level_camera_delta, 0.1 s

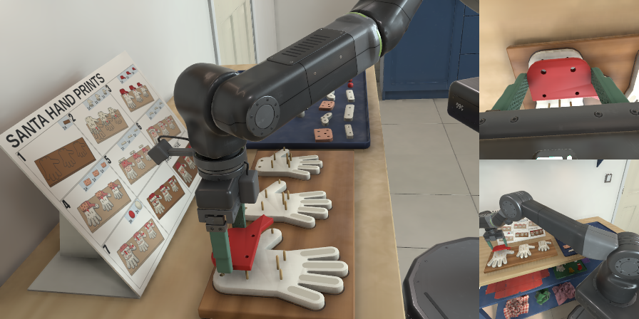R -55 424 565, 0 100 1, 20 -1 98, 86. Base. Camera 497, -5 46 89, 99 10 0

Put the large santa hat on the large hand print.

R498503496500500500496 B500500500
